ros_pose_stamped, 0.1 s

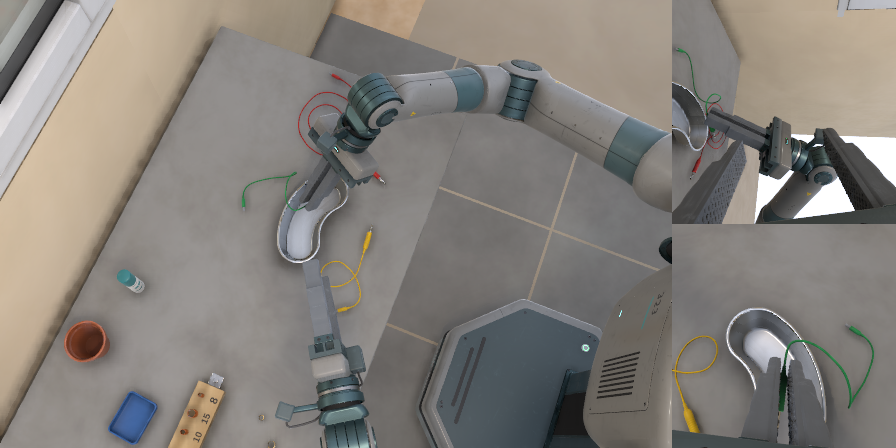R 676 -101 939, 26 50 -82, 84 -53 -6, 9. L 591 59 1094, 54 -83 -10, 18 0 98, 80. Camera 481 262 2119, 11 -27 -96, -93 -38 0
right_pose: {position: {x: 0.6764, y: -0.1012, z: 0.9394}, orientation: {x: -0.841, y: -0.452, z: -0.243, w: 0.169}}
right_gripper: {position: 0.0085}
left_pose: {position: {x: 0.5913, y: 0.0593, z: 1.0938}, orientation: {x: 0.694, y: 0.263, z: 0.143, w: 0.655}}
left_gripper: {position: 0.0803}

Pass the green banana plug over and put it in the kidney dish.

right_pose: {position: {x: 0.6772, y: -0.1028, z: 0.9276}, orientation: {x: -0.833, y: -0.478, z: -0.240, w: 0.142}}
right_gripper: {position: 0.0000}
